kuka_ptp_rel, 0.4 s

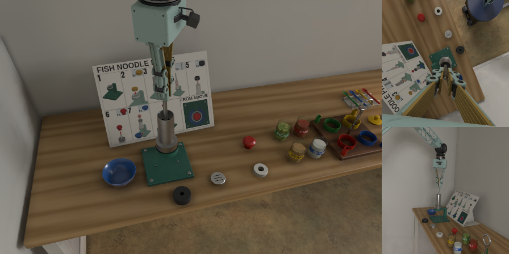R joints -29 40 77 0 63 -28, 809 433 341, -1 0 -100, -84 54 0, 10. Torso joints 159. Camera 214 533 802, 68 -21 -70, -26 -97 3

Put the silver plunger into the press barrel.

PTP_REL {A1 0.00, A2 1.69, A3 2.11, A4 0.00, A5 -3.80, A6 -0.01}
GRIP(0.0)
